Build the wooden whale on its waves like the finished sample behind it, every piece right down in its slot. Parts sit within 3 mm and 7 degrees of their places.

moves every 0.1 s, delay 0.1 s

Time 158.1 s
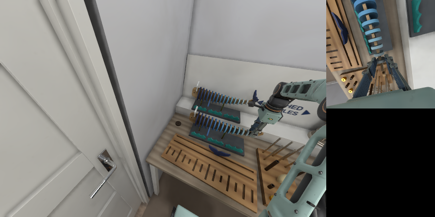C540 R633635356500600501544499590034e590532286

hold
R500495500
R500487500
R495479498
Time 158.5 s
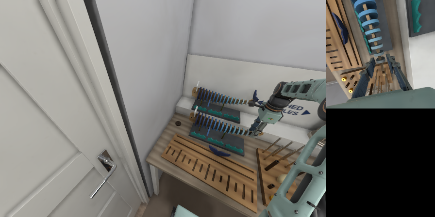C540 R633633356500600501544499590041e590532285

R487474496
R473482492499501500494
R460498488499502500500
R453514485500503500492
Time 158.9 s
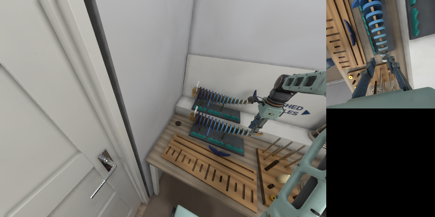C540 R624625354500600500545500589036e585526282

R452522484500503500500
R452527485500502501496
R454530486499502501500
R455531486499502501497
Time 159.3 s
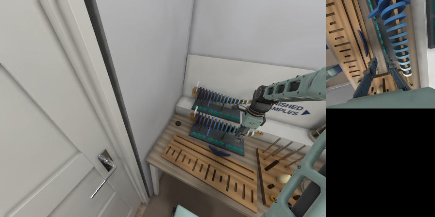C540 R604635347500600501548499588027e576518277

R457531487500502500500
R464527488500502500500
R475519492
R486511496
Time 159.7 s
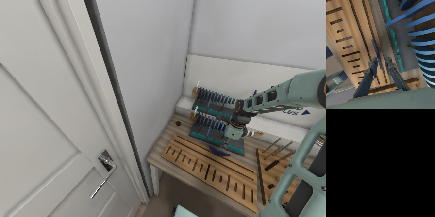C540 R587648342501600500551499586024e570517279

R494505498
hold
hold
hold
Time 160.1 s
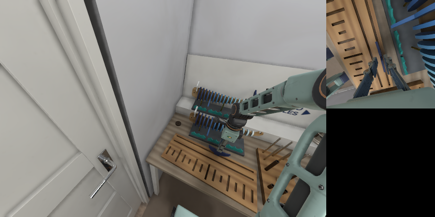C540 R584650341500600500551500586024e569517280

R500504500
R500510500
R501519500
R501524501500501500500
